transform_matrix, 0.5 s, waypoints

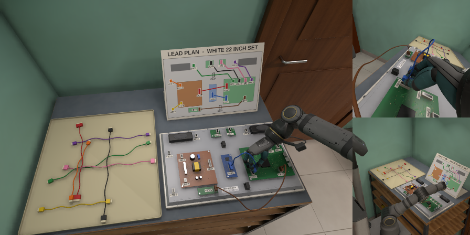R 459 110 911, -46 8 -88, 3 100 7, 3, tips 13 31 104, 18 46 106, 3 46 105. Base. Camera 208 414 1601, 58 -7 -81, -12 -99 0
matrix: -0.885 0.035 -0.465 0.459 -0.002 0.997 0.079 0.110 0.466 0.071 -0.882 0.911; gripper: 0.003; thumb: 0.013 0.031 0.104; index: 0.018 0.046 0.106; middle: 0.003 0.046 0.105
base: 0.000 0.000 0.000

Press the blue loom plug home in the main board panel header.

matrix: -0.876 0.062 -0.479 0.460 0.008 0.993 0.115 0.109 0.483 0.098 -0.870 0.904; gripper: 0.000; thumb: 0.016 0.064 0.086; index: 0.016 0.023 0.093; middle: 0.004 0.035 0.099
